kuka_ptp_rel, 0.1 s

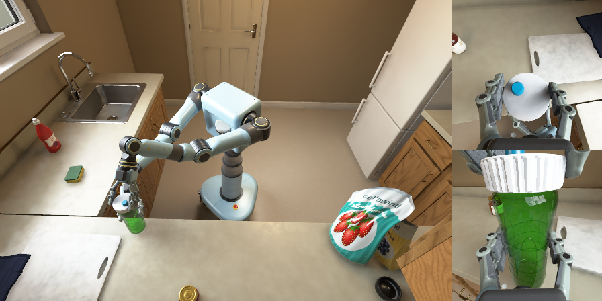R joints 80 -19 20 -110 47 104, 771 176 106, 45 89 -13, 89 -45 0, 68. L joints 91 -15 41 -33 -92 38, 780 176 205, 58 39 -72, 57 -82 2, 74. Torso joints 318. Camera 824 788 973, -49 -51 -71, -73 69 1

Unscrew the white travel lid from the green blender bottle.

R: PTP_REL {A1 -0.31, A2 -0.03, A3 0.65, A4 -0.40, A5 0.13, A6 0.42}
R: GRIP(54.6)
L: PTP_REL {A1 1.07, A2 0.03, A3 -2.11, A4 -0.20, A5 0.12, A6 1.91}
L: GRIP(101.9)
